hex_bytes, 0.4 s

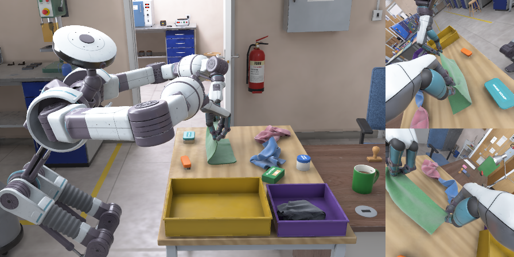R 86 619 1473, -1 100 0, 98 1 21, 0, tips 22 48 154, 33 63 155, 7 57 153. L 84 620 1697, 0 100 1, 1 -1 100, 0, tips 23 -45 154, 32 -63 155, 6 -60 154. Base. Camera 757, -1 37 93, 100 3 0

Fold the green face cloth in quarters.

83392C91885880688FFFF80080080080080080080080080075B86491F7FB7FA7C2FEB800800800800800800800800800800800800
